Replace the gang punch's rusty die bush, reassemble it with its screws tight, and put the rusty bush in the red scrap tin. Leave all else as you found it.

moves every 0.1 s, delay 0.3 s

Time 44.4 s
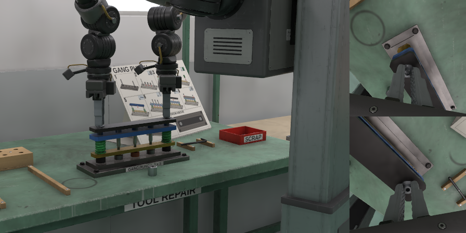C511 R494577639500600500476500597012e522482686 L447577605500600500493500600011e431469559

R500499501500434500500 L501500501500434500500
R500499501500434500500e498490497 L500500501500434500500
R500499501500435500500 L500500501500435500500
R500499501500434500500 L500500501500434500500
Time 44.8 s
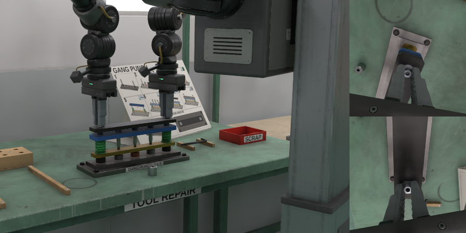C511 R494577639500600500410500543012e521479685 L447577605500600500418500558011e429474557

R500499501500434500500e499491498 L500500501500434500500
R499499501500435500500 L499500501500435500500
R499499501500435500500 L499500501500436500500e496510495
R499499501500435500500e498490496 L499500501500436500500e498504499
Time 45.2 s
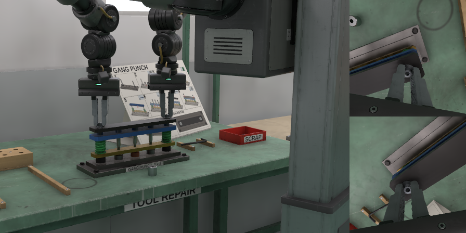C511 R494577639500600500410500457012e520476684 L448577605500600500404500472011e428480555

R499499501500435500500 L499500501500435500500e500500500
R499499501500436500500 L498500501500435500500
R499499501500436500500 L498500500500435501500e499498499
R499499501500435500500 L498500500500435501500e500499500
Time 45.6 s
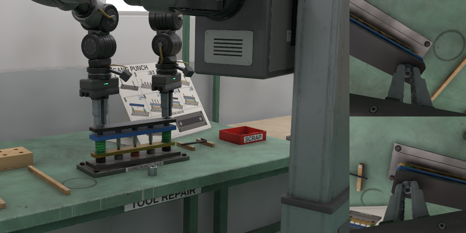C511 R494577639500600500477500403012e519472682 L448577605500600500460500408011e427482554

R499499500500435500500 L498500500500435501500e501495502
R499499500500435500500 L498500500500435500500e499498499
R499499500500434500500 L498500499500434500500
R499499500500434500500e502501501 L499500499500434500500e499499500
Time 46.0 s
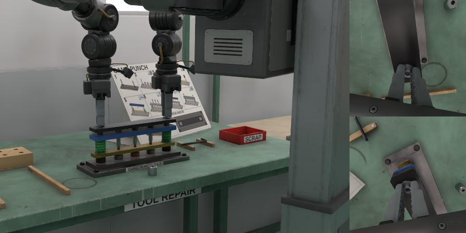C511 R494577639500600500560500420012e518470681 L448577605500600500545500411011e427482554

R500499500500435499500 L499500499500435500500
R500499500500434500500 L499500499499434500500e501498501
R500499500500439500500 L499500499499439500500e500497501
R500499500500460499500 L500500499500460500500
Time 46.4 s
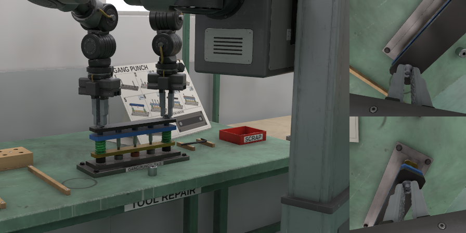C511 R494577640500600500600500496012e518469680 L448577605500600500598500479011e427482554

R500499500500483499500 L500500499500483500500
hold
hold
hold
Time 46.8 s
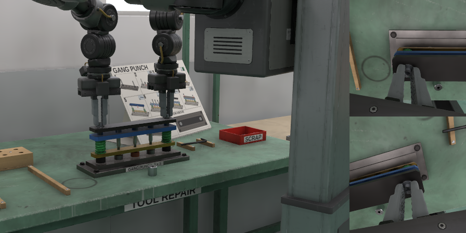C511 R494577639500600500580500560012e517467679 L448577605500600500589500546011e427482554

R500499500500500500510 L500500499500500500510
R500499500500500500509
hold
hold
R500500500500513500500 L500500500500514500500
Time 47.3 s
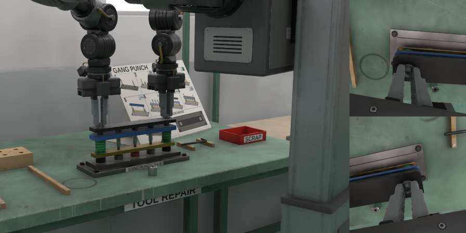C511 R494577640500600500579500561022e518467679 L448577605500600500588500547021e427482554

R500500500500537500500 L500499500500537500500
R501501500500556500500 L500499500500556500500e504487505
R501500500500564500500 L501499500500564500500
R501500500501564500500 L500500500500564500500
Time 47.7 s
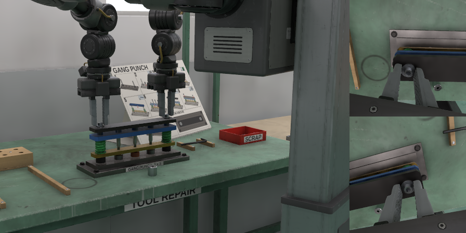C511 R494577640500600500590500544021e518468680 L447577605500600500596500528021e427481554

R500500500500566500500e501506503 L500499500500565500500e506486505
R500500499500565500500 L500500500500565500500
R499499500500565500500 L500499500500565501500
R500500500500565500500 L501500500500566500500e506486506
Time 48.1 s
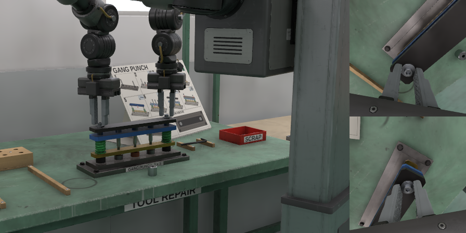C511 R494577640500600500591500459021e519471682 L448577605500600500583499444021e429476556

R500500500500565500500 L501500500500565500500
R501500500500565500500e502506503 L500500500500565500500
R500500499501565500500 L500499500501564500500e502494501
R500500500501565500500 L500499499500565500500
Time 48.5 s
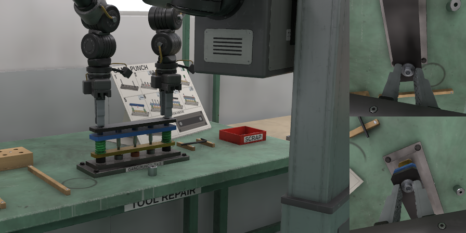C511 R494577640500600499526499403021e520474684 L448577605500600499508499400021e431471559

R500500499500565500500 L500500499500565500500e500500500
R500500500500564500500 L500500500500565500500
R501500500500565500500 L500500501500565500500e497503497
R500500500500565500500 L500500500500565500500
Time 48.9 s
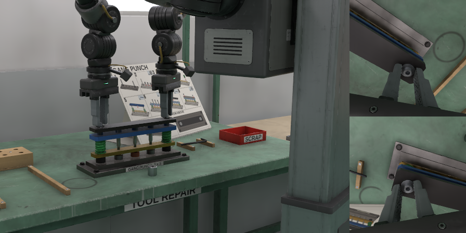C511 R494577639500600500442500419021e521477685 L447577605499600500429499430021e432468560

R500500500500565500500e501505501 L500500500500564499500e498504498
R499500500500565500500 L500500499500565500500
R500500500500565500500 L500500500500565500500e500500500
R500500500500565500500 L500499500500565500500e500500500
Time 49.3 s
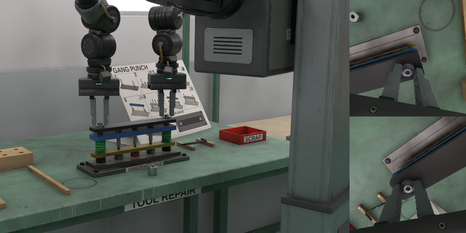C511 R494577640500600500400500494021e522480686 L448577605500600500401500511021e432468560

R501500500500565500500 L501500500500565500500e499501499
R500500500500565500500e498496498 L500500500500566500500e499501499
R500500499500566500500e498493498 L500500500500566500500
R500499499500553500479 L500500500500553499479
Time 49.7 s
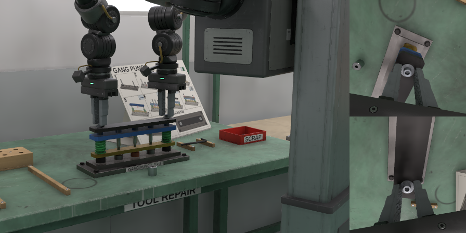C511 R494577640500600500432500573021e522482687 L448577605500600500445500584021e432468559

R501500499500528500500 L500500499500528500500
L500499500
hold
hold
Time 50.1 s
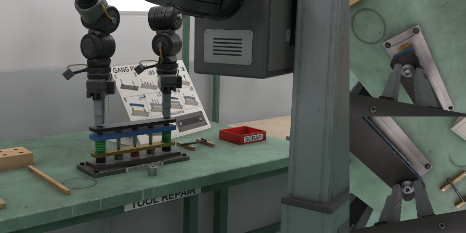C511 R494577639499600500495500600012e522481686 L447577605500600500512500599013e433467560

hold
R500501501500487499500 L501500500500487500500
R500501501500463499500 L501500500500463500500
R500501501500444500500e498493497 L501500500500444499500
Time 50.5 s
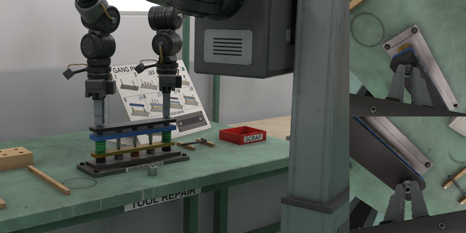C511 R494577639499600500495500600011e522481686 L447577605500600500512500599011e433467560

R500501501500436501500 L501500500500436499500
R500501501500433500500 L500500500500434500500
R500501501500433500500e498494497 L500500500500434500500
R500501501500434500500 L500500501500435500500e495512495
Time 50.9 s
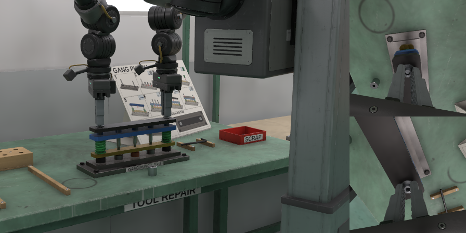C511 R494577639500600500438500579010e521479686 L447577605500600500452500588011e431471558

R500501501500434501500 L500500501500435500500
R500501501500434501500 L500500501500435500500
R500501501500433500500e498492497 L500500501500434500500
R500501501500434500500 L500500501500434500500e496510495
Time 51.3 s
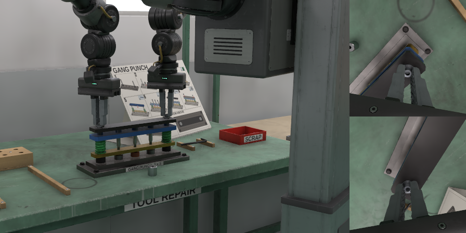C511 R494576639500600499400500501010e521476685 L448577605500600500402500518011e429476556

R499501501500434500500 L499500501500435500500
R499501501500434501500 L499500501500434500500
R499501501500435501500e497492495 L499500501500435500500e499502499
R499501501500435500500 L499500501500435500500
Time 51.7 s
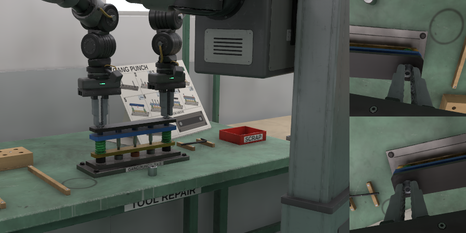C511 R494576639500600499437500422010e520473683 L448577605500600500425500434011e427481555

R499501501500434500500 L499500500500435500500e500498500
R499501501500435500500 L499499500500435500500e500498500
R499501500500434500500 L499500500500435500500
R499501500500435500500 L499500500499435500500e501496502
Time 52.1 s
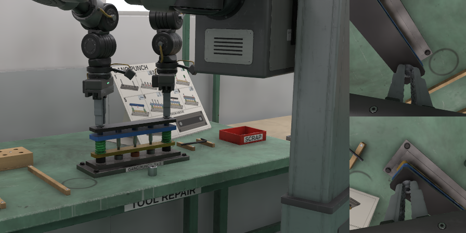C511 R494576639500600500520500402010e519470682 L448577605500600500503500400011e427483554

R499501500500435500500 L499499499499434500500
R499501500500435500500e501503501 L499500499499435500500e500497501
R499501500500434500500 L499499499500434500500e500500499
R500501500500435500500 L499499499500435500500
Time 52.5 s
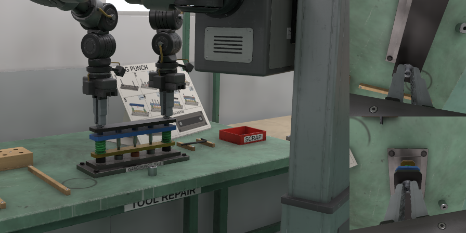C511 R494576640500600500588500453010e518468680 L448577605500600500579500439011e427482554

R500501500500435500500 L499499499499435500500e500497501
R500501500500448500500 L499499499499449500500
R500501500500472500500 L500500499500472500500
L500500499500491500500
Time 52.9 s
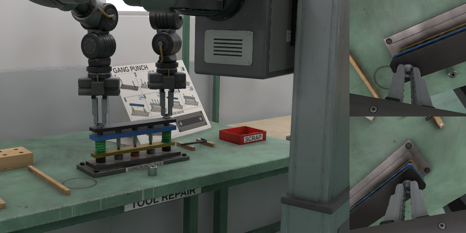C511 R494576640500600500592500540010e518467680 L448577605500600500597500524011e427483554

hold
hold
R500501500500500500510 L500500499499501500510
hold
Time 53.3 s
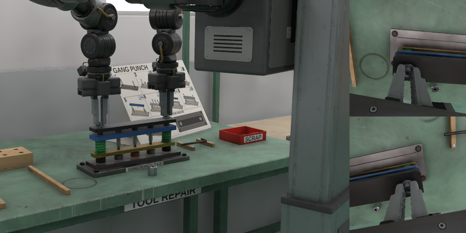C511 R494576639500600500579500561010e517466679 L448577605500600500588500547011e427483554

hold
hold
R500499500500514500500 L500499500500513500500
R501499500500537500500 L500499500500537500500
R501500500500556500500 L501500500500556500500
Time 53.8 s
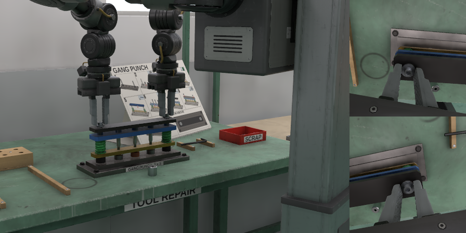C511 R494577640500600500579500562020e517466679 L447577605500600499588500547021e427482554

R500500500500564500500e502507504 L501500500500564500500e503486504
R500500500500565500500 L500500500500565500500
R500500499500566500500 L499499500500566500500
R500500499500565500500 L500500499500565500500e504485504
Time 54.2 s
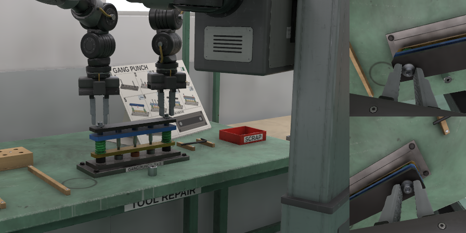C511 R494577639500600500599500514020e518469681 L448577605500600499600500497021e428479555

R499499500500565500500 L500500500500564500500
R500500501500565500500e502505503 L500500500500565500500
R501500500500565500500 L501500500500566500500
R500500500501565500500 L501499500500566500500
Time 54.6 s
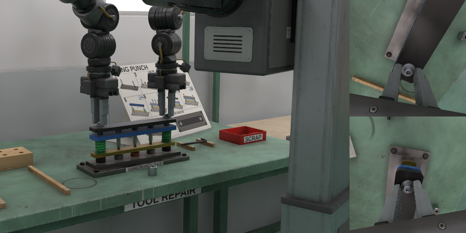C511 R494576639500600500573500432020e519472683 L447577605500600500560500420021e429473557

R500500499501565500500 L500500500500565500500
R500500499500565500500e502507503 L500499500500564500500e503493502
R500500500500565500500 L500500500500565500500
R500500500500565500500 L500500500500565500500e498501497
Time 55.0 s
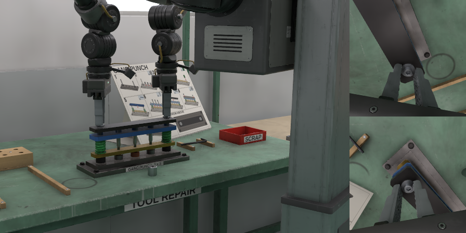C511 R494576640500600500493500400020e520475684 L448577605499600500475500403021e431469559

R500500500500565500500 L500500500500565500500
R500500500500565500500 L500500499500564499500e497502496
R500500500500565500500 L500500500500565500500
R500500500500565500500e500504501 L500500500500565500500e499502499
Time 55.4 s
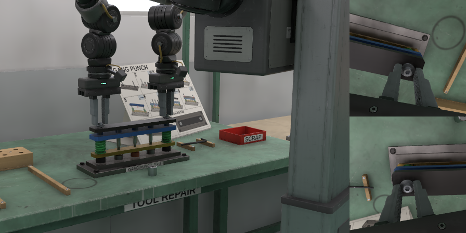C511 R494576640500600500418500443020e521478685 L448576605499600500409500458021e432468559

R501500500500565500500 L501500500500566500500
R500500500500566500500 L501500500500566500500e498502498
R500500499500565500500 L500500500500565500500
R500500500500564499500e498499499 L500500500500564500500e498502497
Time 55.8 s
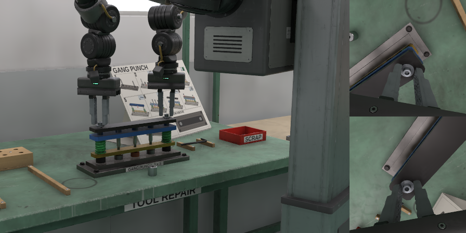C511 R494577640500600500404500527020e522480686 L448577605500600500410500543021e432468560

R500500500500565500500e498493498 L499499500500565500500
R500500500500553500479 L500500499500552500479
R500499499500529500500 L500499500500529500500
L501500500
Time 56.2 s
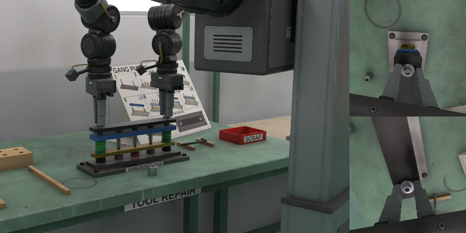C511 R494577640500600500460500592020e522481686 L448577605500600500476500597021e432468559

hold
R501499501500486500500 L501500500500486500500
R501499501500463500500 L501500500500463500500
R501499501500444500500e499493498 L501499500500444499500
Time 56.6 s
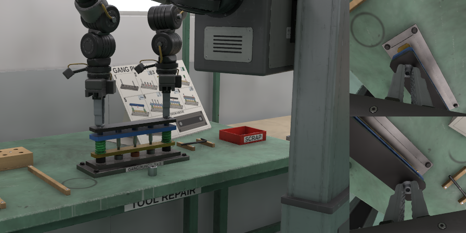C511 R494577639500600500496500600011e521481686 L447577605500600500513500599011e433467560

R501499501500435500500 L501499500500436499500
R501499501500434500500e498489497 L501499500500435500500
R500499501500434500500 L501499500500434500500
R500499501501434500500 L500499501500434500500
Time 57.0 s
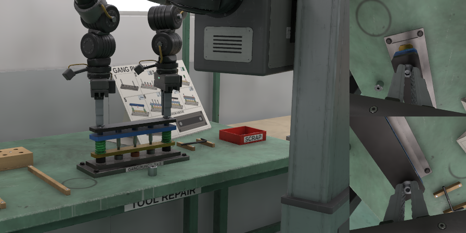C511 R494577639500600500447500584011e521479686 L447577605500600500461500592011e430471558

R500499501501435500500e498492498 L500499501500435500500
R500499502500434500500 L500499501500434500500
R500499502500435500500e497490495 L500499501500436500500
R500499502500434501500 L500499501500435500500
